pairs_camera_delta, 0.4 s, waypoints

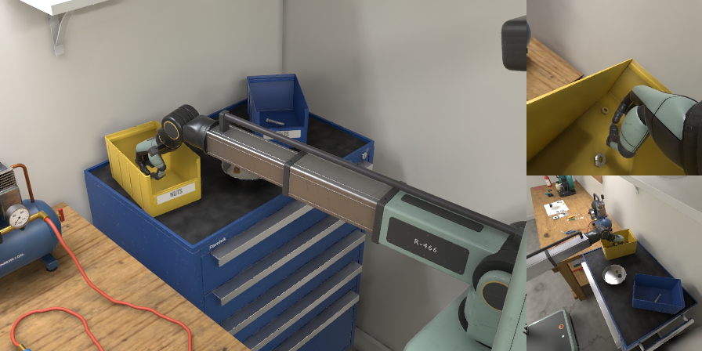R -290 3 1702, -4 81 58, -74 -42 53, 0, tips 18 36 107, 19 54 108, 7 44 66, -10 41 59. Camera 973, 0 -83 -55

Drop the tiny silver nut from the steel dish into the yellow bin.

position x=+0 y=-7 z=-5 grip=+1 thumb thumb_x=+0 thumb_y=-2 thumb_z=+0 index index_x=+0 index_y=+2 index_z=+0 middle middle_x=+0 middle_y=+0 middle_z=+1 ring ring_x=+0 ring_y=+0 ring_z=+0
